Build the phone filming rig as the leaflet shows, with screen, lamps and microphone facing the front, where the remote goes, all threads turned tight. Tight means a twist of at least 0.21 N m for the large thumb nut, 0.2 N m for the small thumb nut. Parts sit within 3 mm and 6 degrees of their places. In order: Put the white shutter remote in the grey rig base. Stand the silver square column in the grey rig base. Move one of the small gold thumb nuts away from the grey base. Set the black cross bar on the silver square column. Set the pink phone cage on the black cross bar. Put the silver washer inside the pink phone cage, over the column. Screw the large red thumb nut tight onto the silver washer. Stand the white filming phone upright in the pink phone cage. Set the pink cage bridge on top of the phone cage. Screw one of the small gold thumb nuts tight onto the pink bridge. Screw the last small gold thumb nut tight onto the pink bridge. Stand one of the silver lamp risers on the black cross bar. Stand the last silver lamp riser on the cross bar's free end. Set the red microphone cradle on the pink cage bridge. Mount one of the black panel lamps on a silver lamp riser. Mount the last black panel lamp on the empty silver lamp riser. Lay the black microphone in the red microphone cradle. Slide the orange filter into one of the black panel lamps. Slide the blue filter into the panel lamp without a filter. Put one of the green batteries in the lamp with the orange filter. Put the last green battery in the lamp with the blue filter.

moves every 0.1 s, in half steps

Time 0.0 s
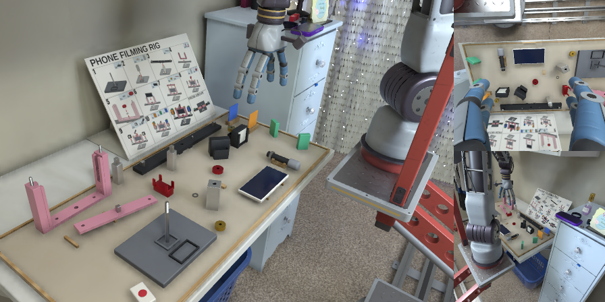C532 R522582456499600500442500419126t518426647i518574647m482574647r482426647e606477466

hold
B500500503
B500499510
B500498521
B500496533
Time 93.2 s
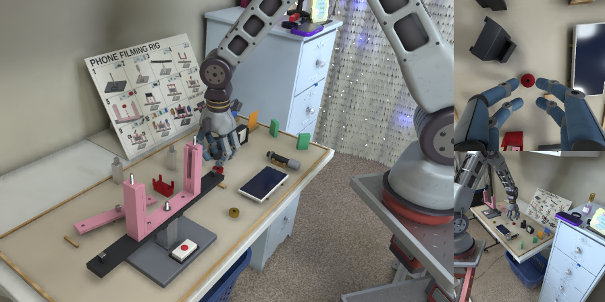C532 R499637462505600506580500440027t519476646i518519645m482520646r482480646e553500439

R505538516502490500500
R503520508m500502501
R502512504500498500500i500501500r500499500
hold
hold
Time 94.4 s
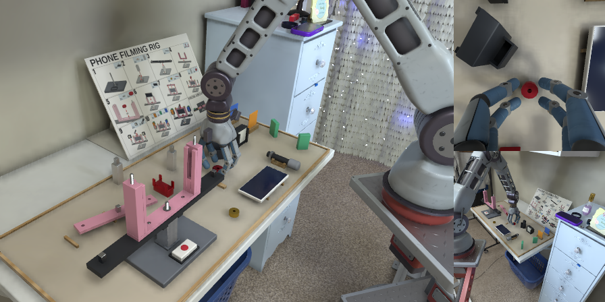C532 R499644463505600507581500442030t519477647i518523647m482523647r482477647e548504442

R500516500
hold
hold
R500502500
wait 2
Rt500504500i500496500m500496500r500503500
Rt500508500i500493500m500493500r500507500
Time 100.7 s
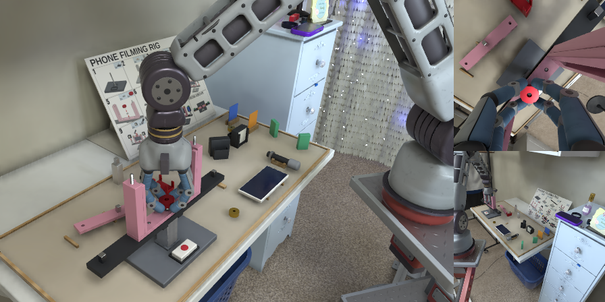C532 R474618391499600505599500511005t519490646i518511646m482514646r482489646e550501405

Ri500499500
Rm500499500r500501500
hold
R498500502500506500500
R498500500504544500500
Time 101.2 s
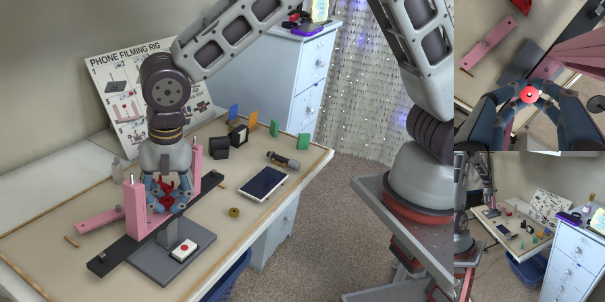C532 R474619391499600505599500510005t519489647i518511646m482514647r482489646e550501405

R498500498508588499500
R498500498506614498500
R498500500502620498500
R498500502500622500500
R498500502500622500500i500499500
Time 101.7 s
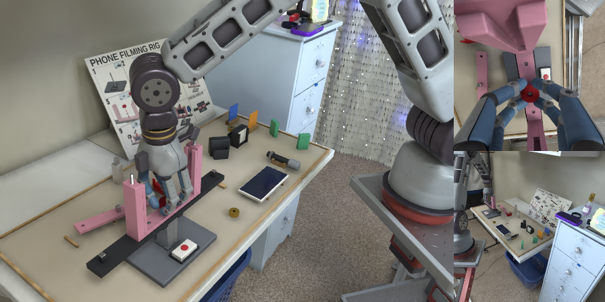C532 R474619391505600506576500435006t519489647i518511646m482514647r482490646e547504405

R500500502502622500500m500500499
R500500500500620500500
R500500500500620500500
R498500502500620500500
R498500502500622498500m500499500
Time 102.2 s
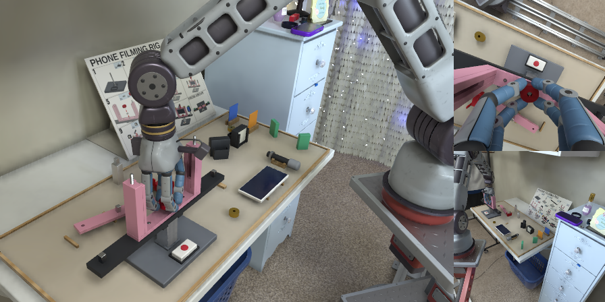C532 R474619391507600498471500404006t519489647i518511647m482514646r482489646e546504407

R500500502500622500500
R500500502500622500500i500499499
R500498502500620500500
R500500500500620500500
R502500500500620502500i500499500
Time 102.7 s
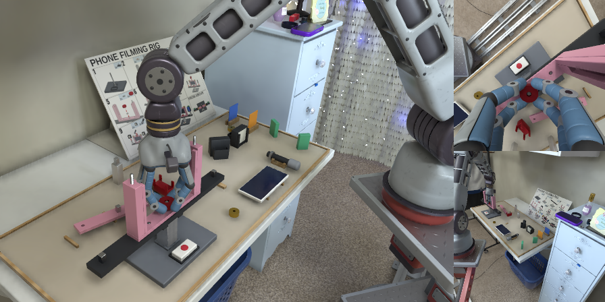C532 R474619391502600492403500477006t519488647i518511646m482513646r482489646e549501409

R502500500500622502500m500499500
R502498500500622500500t500502499r500502499
R500500500500620500500
R500500500500620500500
R500500500500620500500t500501500
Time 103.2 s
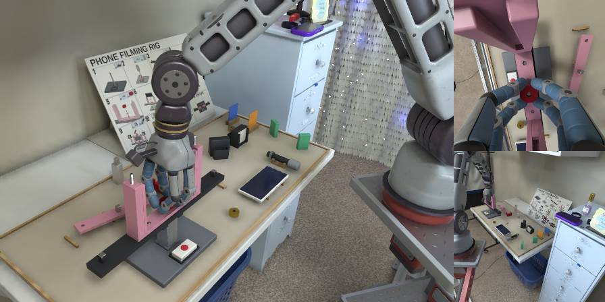C532 R474619391494600494424499565005t519489647i518510646m482513646r482489646e552499408

R500500498500618500500
R500498498500616500500
R500498498500616500500
R498500498500618500500r500501500
R498500498500620500500m500501500
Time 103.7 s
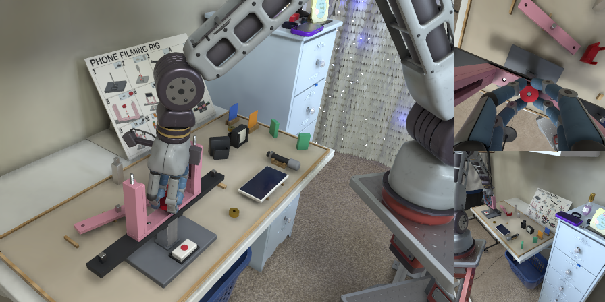C532 R474619391491600502526500597005t519489647i518510646m482513646r482489646e553499406

R498500500500620500500i500500499
R498500500500618500500t499500500
R498500500502584500500
Ri500499500
R500498500500508500500
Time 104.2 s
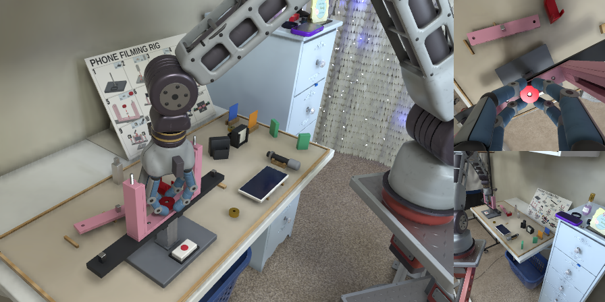C532 R474619391495600508587500550006t518489647i518511646m482514646r482489646e551500404

hold
Ri500499500
R500500500500496500500t500499500
R500500500500488498500t500497500i500503500m500502500r500497500
R500498500500470498500t500493500i500507500m500505500r500493500
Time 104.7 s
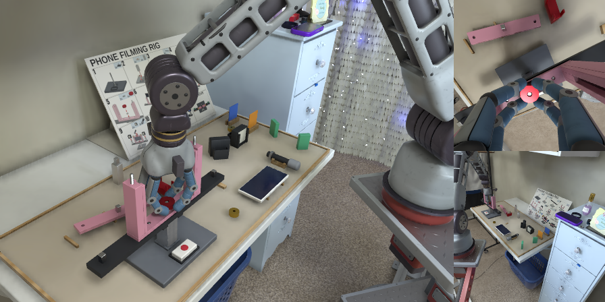C532 R474619391495600507585500552008t518488647i518512647m482514646r482489646e551500404

R500496502500440500500t500492500i500508500m500506500r500492500
R502496502500412502500r500493500
R502498502500392502500
R502500500500384500500
R500500502500382500500
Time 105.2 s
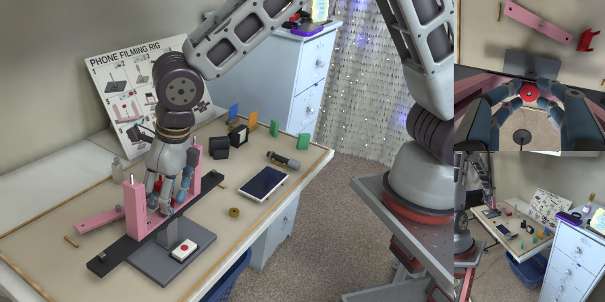C532 R474618391491600502526500596024t518480647i518520647m482520646r482480646e553498406

R500502502500384500500
R500500502500386500500
R500500500500384500500
R498500500498382500500
R498500502498380500500
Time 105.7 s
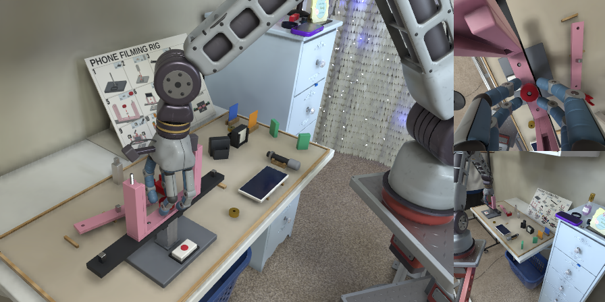C532 R474618391492600495440499580024t518480647i518520647m482520646r482480646e552499408

R498500502500380500500
R500500500500380500500
R498502500500380500500
R498500500500380500500
R498500500500378500500
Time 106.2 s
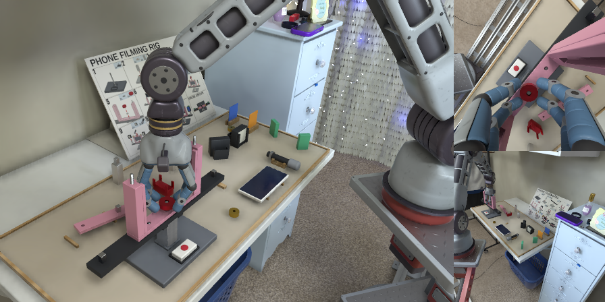C532 R474618392500600491401499489024t518480647i518520647m482520646r482480646e549501409

R500500500500378500500
R498502500500380500500
R498500498500380500500
R498500498500380500500
R500500498500380500500
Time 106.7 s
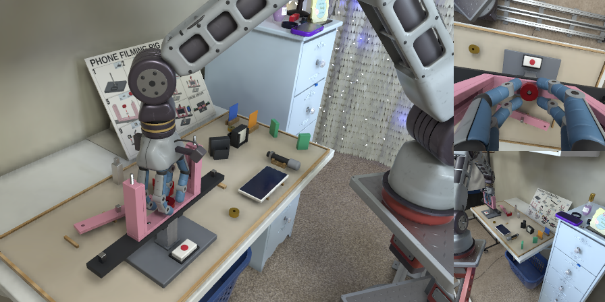C532 R474618391508600497470500405024t518480647i518520647m482520646r482480646e547504407

R500500498500380500500
R500500498500380500500
R500500498500378500500
R502500498500380500500
R502500500500380500500
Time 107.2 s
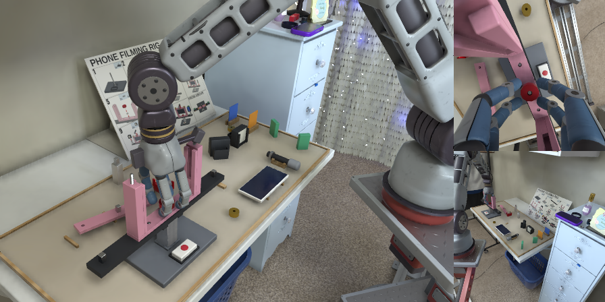C532 R474618391506600505568500426024t518480647i518520647m482520646r482480646e547504405

R502500500500380500500
R502502500500380500500
R502502498500390502500
R500500500500430502500
R500500500500472500500
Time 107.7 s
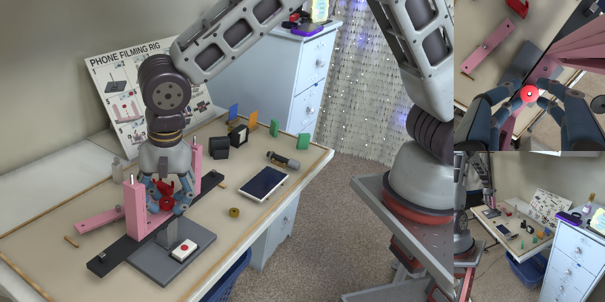C532 R474618391499600508600501509024t518480647i518520647m482520646r482480646e550501404

hold
hold
Rt500501500
Rt500505500i500496500m500497500r500503500
Rt500506500i500495500m500495500r500505500
Rt500506500i500495500
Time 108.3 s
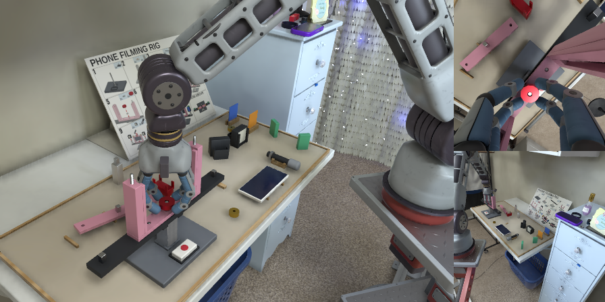C532 R474619391499600508599500511015t518485647i518516647m482517646r482483646e550502404

Rt500504500i500495500m500495500r500505500
Ri500496500m500495500r500505500
Rt500503499i500496499m500497499r500503499
Rt500507497i500491496m500491496r500508496
Rt500510495i500487494m500487494r500512494
R500500500500528500500t500508497i500490496m500490496r500509497
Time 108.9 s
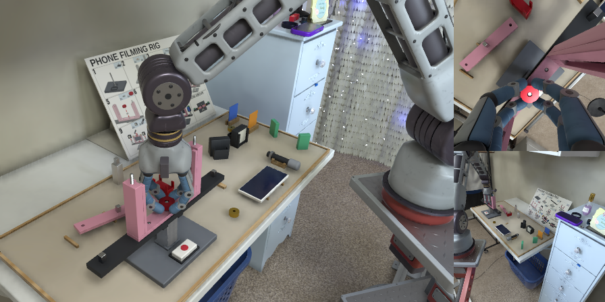C532 R474619391499600508599500511005t518490646i518511646m482513646r482489645e550502404

R500500500500572500500r500507498
R498498500500606500500i500491496m500490496r500508497
R498498500500620500500r500507497
R498498500500622500500t499503498i500494497m500492497r500505498
R498500500502622500500t499502499i500496498m500494498r500503499
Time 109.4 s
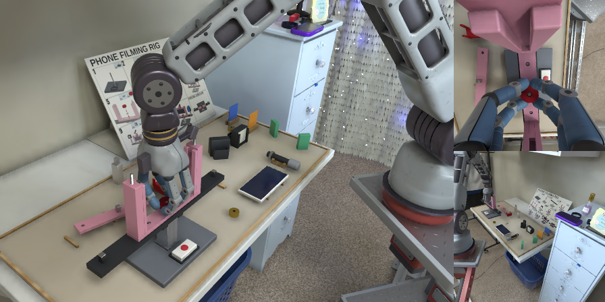C532 R474619391504600507581500442000t519493645i518509645m482512646r482490645e547503404

R498500500500620500500t499501499i500497499m500495498r500502499
R498498502500620500500i500498499m500496498
R498498502500622500500
R498500502500622498500i500496498m500494498r500504499
R498498502500622500500t499504499i500495498m500492498r500505499
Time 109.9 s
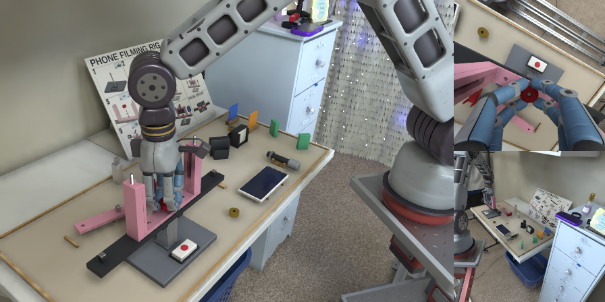C532 R474619391508600499490500401002t519492645i518509645m482513645r482489645e546504407

R498498502500622500500t499504498i500494497m500491497r500506498
R500498502500622500500
R500500502498622500500t499504498i500495498m500493497r500505498
R502498502500622500500t499503499i500497499m500495498r500504499
R502498502500620500500
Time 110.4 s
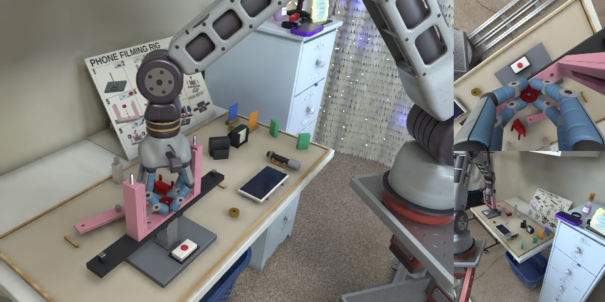C532 R474619391503600492408500460001t519491645i518508645m482512645r482490645e549502409

R502500500500620500500
R502500500500620500500r500503498
R502500500500622500500t499502499i500497499m500495498r500503499
R502500500500622500500i500498499m500496498r500502499
R502500500500620500500m500496499
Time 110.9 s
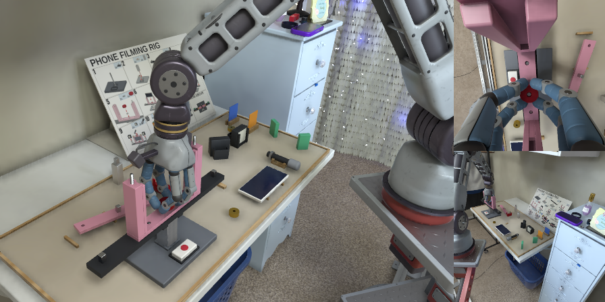C532 R474619391494600493419500559002t519491646i518509645m482512646r482489645e552499408

R502500500500618500500
R502500498500616500500i500497499m500495498r500503499
R500500498500616500500
R500500498500616500500
R500500498500618500500
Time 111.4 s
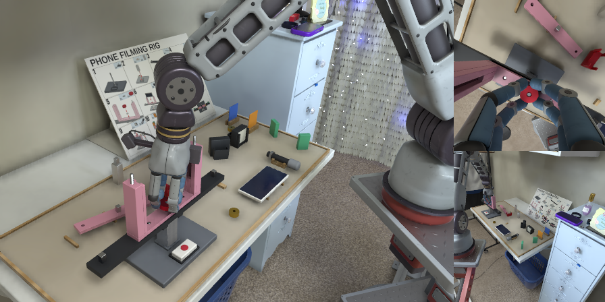C532 R474619391491600500508500600002t519491646i518509645m482513646r482489645e553499406

R500500498502620500500t500503499m500494498r500504499
R498500498502622500500i500497498
R498500498500600500500
R498498498500556500500m500495498r500503499
R500498500t499502499i500497499r500502499
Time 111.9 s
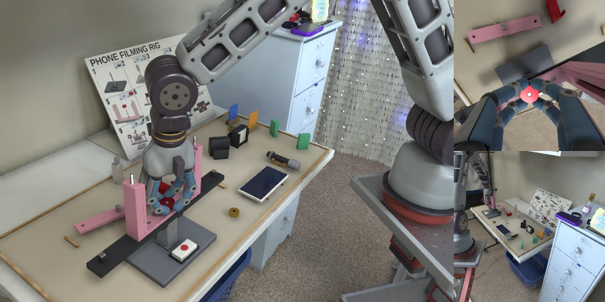C532 R474619391495600507586500550002t519492645i518509645m482513646r482490645e551500404

hold
hold
R500500500500492500500t499502499
R500498500500478500500t499499500i500500499m500498499r500500499
R500498500500448500500t499493501i500506501m500503501r500495501
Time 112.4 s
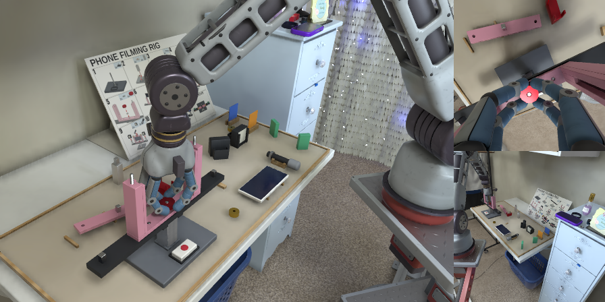C532 R474619391495600507583500555002t519492645i518510645m482513645r482489645e551500404

R500496500500418500500t499489501i500510501m500507501r500492501
R500496500500396502500t499489501i500510502m500507501r500492502
R502500500500386500500i500506501
R502500502500382500500t500498500
R500500502500384500500r500499500
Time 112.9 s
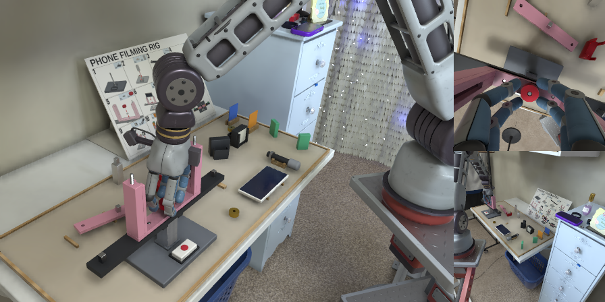C532 R474619391491600501512500599025t518479647i518520647m482520647r482480647e553499406

R500500502498386500500
R500502502498386500500
R500500502500382500500
R498500502500380500500
R498500500500380500500
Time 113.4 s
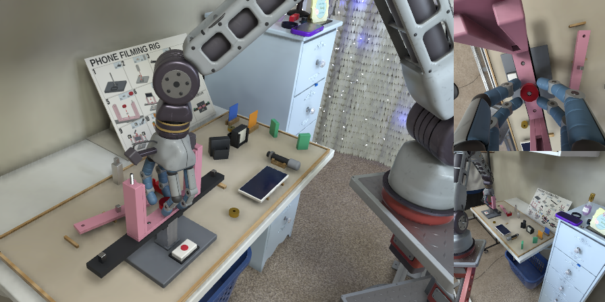C532 R474618391493600494429499571025t518480646i518520647m482520647r482480647e552499408

R498500502500380500500
R498500500500378500500
R498502500500378500500
R498500498500380500500
R500500500500380500500
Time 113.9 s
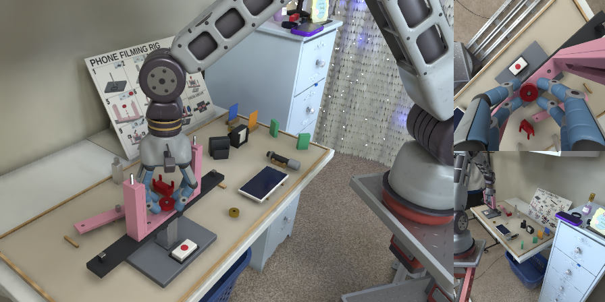C532 R474618391502600492406499465025t518480646i518520647m482520647r482480647e549502409

R498500500500380500500
R500500498500380500500
R498500498500380500500
R500500498500378500500
R500500500500378498500
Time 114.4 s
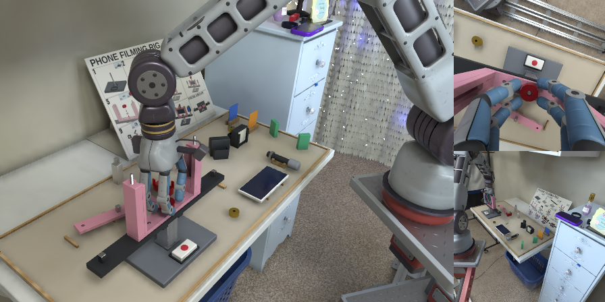C532 R474619391508600498484500401025t518480646i518520647m482520647r482480647e546504407

R500500498500380500500
R500500498500380500500
R502500498500380500500
R500500500500380500500
R500500500500380500500
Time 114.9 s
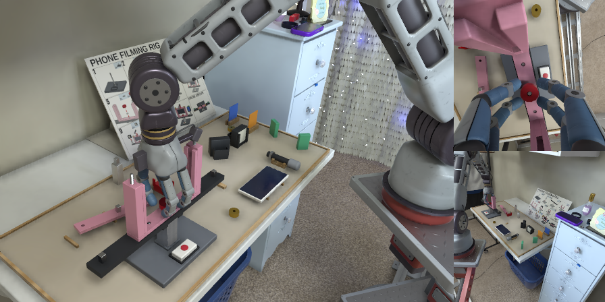C532 R474619391506600506571500429025t518480646i518520647m482520647r482480647e547504404

R502500498500380500500
R502502498500382502500
R502502500500418502500
R500502500500462500500
hold
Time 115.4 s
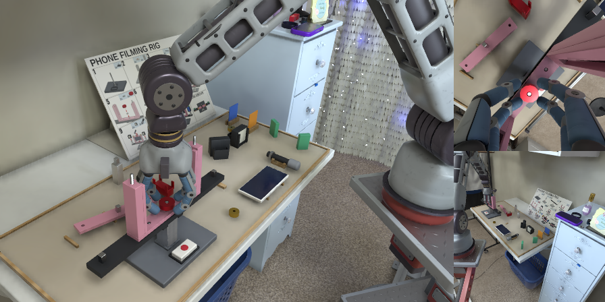C532 R474619391498600509600501509025t518480646i518520647m482520647r482480647e550502404

hold
hold
Rt500503500i500497500m500497500r500503500
Rt500505500i500494500m500495500r500506500
Rm500495500
Rt500505500i500494500m500495500r500506500
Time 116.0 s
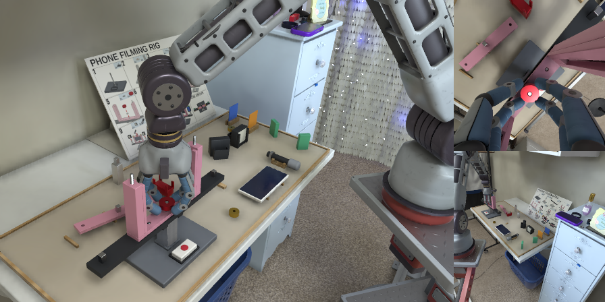C532 R474619391499600508599500511016t518484646i518516647m482516647r482484647e549502404

Rt500505500m500495500
Rt500505498i500492497m500492497r500508497
Rt500507497i500487495m500488495r500512495
Rt500503498i500491496m500493497r500507497
R500498500500516500500t500503498r500507497
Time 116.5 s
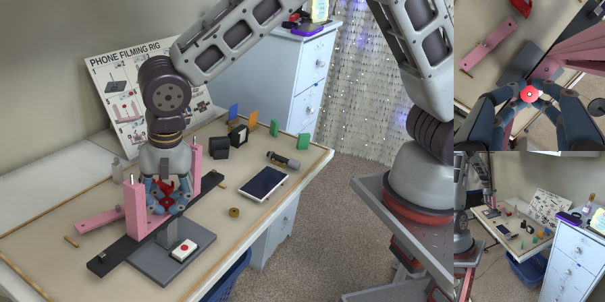C532 R474619391499600508599500511007t518489645i518512646m482511646r482489646e549502404

R500498500500558500500m500494498
R498498500500598500500t500505498i500491496m500492497r500508496
R498498502500616500500t500506498i500490496m500490496r500510496
R498498502500620500500t500508497i500487495m500487495r500512495
R500498502500622500500t500509496i500485493m500485493r500514494
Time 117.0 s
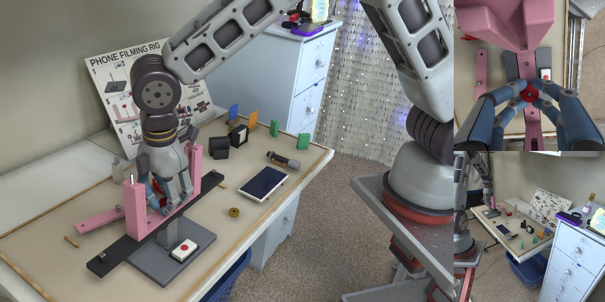C532 R474619391505600506572500430005t518489645i518510646m482511646r482490645e547504404

R500498500500622500500t500509496i500484492r500515493
R500498502500620500500i500486493r500514493
R500498502500620498500t500508497i500487494m500487494r500513494
R500498502500622498500m500488495
R500498502500622500500
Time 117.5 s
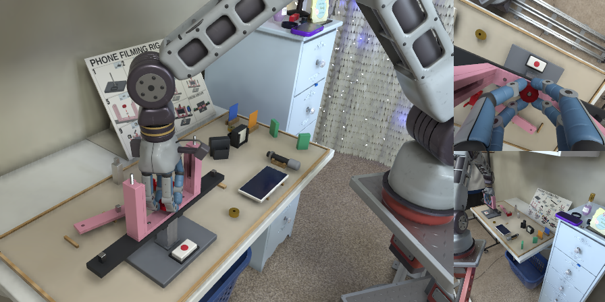C532 R474619391508600499485500401005t519489645i518510646m482510645r482490645e546504407

R502498502500620500500t499507497i500488495r500512495
R502498502500620500500i500489495m500489495r500511495
R502498500500622500500t499506497
R502498500500622500500i500489495m500490495r500510495
R502498500500620500500
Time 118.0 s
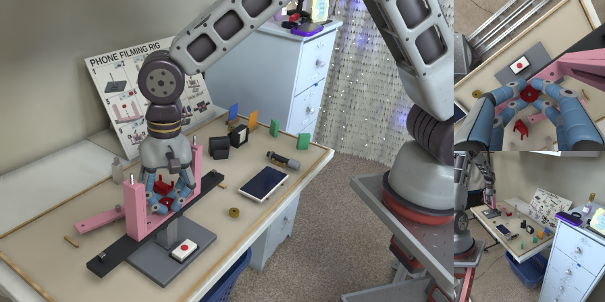C532 R474619391502600492407499464005t518489645i518510646m482511645r482490645e548502409

R502498500500620500500
R502498500500620500500t500508496i500488494m500487494r500512494
R502498500500622500500t500509496i500486493m500486494r500513494
R502498500500622500500r500514494
R500498498500620500500t499509496i500485493m500485493
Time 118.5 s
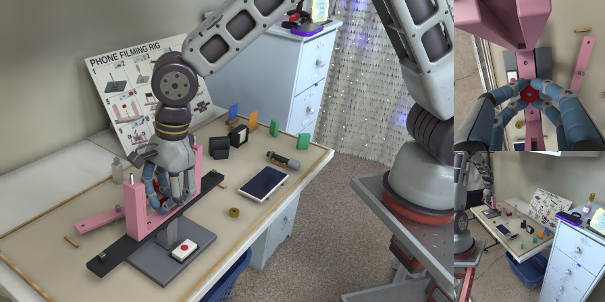C532 R474619391493600494429499570005t519489645i518510645m482510645r482490645e552499408

R500498498500618500500
R500498498500616500500
R500498498500616502500
R500498498500616502500
R500498498500618500500i501486494m501486494r501514494
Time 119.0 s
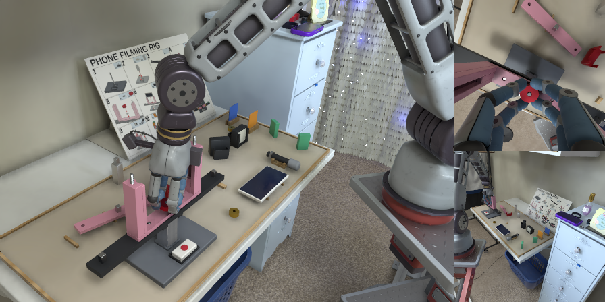C532 R474619391491600501512500599004t518489645i518510645m482510645r482490645e553499406

R500498498500620500500
R498498498500622500500
R498498500500612500500
R498498500500570500500
R500498500500528500500i501487493m501486494r501512494
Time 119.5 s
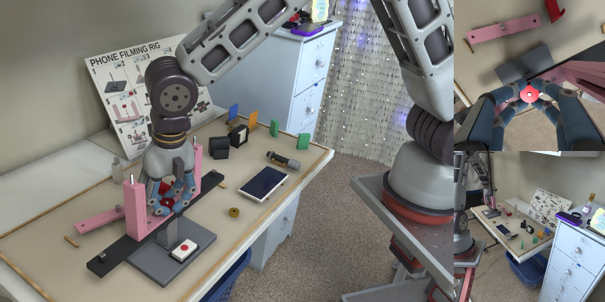C532 R474619391495600507587501550005t518489645i518510646m482511645r482491645e551500404

Rt500506498i501490495m501489496r501510496
Rt500505498i501492496m501492497r501507497
Ri501492497m501492497r501507497
Ri501492497m501492497r501507497
Rt499505498i501492497m501492497r501507497
R500496500
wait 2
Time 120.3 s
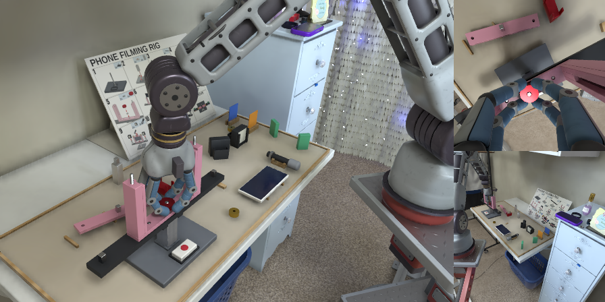C532 R474619391495600507587501549006t518489645i518510646m482511646r482490646e551500404

R500498500502492500500t500503499i501495498m501495498r501505498
R500496500502478500500t500501499i500498499m500498499r500501499
R500496502500448500500t500499500i500501500m500501500r500499500
R500494502498418500500
R502496502500396500500t500499500i500500499m500501500
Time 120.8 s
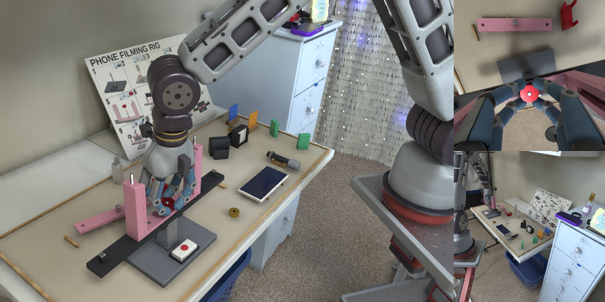C532 R474619391493600506566500575009t518488645i518513647m482512646r482486647e552500405

R502498502500386500500t500498500m500501500r500501499
R500500502500382500500t500496500i500503500m500504500r500499499
R500500502500382500500t500492501i500508500m500508500r500493500
R500502502500384500500t500492501i500507500m500509500r500492500
R500500502500386500500t500497501m500505501r500495501
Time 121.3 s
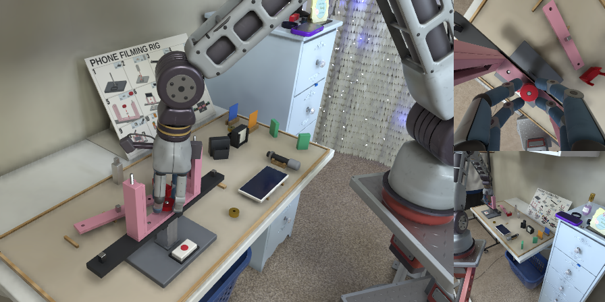C532 R474618392491600498473499596022t519480646i518518646m482519646r482482646e553498407

R500500500498384500500i500502501m500501501
R500500500498380500500
R498502502500378500500
R498500502500380500500
R498500500500380500500
